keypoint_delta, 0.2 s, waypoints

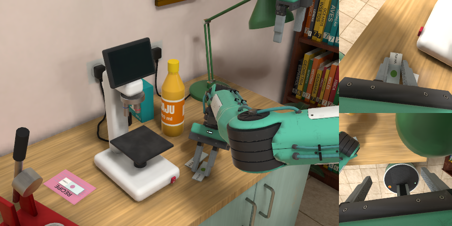R 328 333 972, 0 100 0, 66 0 75, 110. L 91 665 784, -29 80 -53, -88 0 48, 27. Camera 681, 0 52 85, 100 -1 0

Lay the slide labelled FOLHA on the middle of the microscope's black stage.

R498501501 L498494500503501499495501503
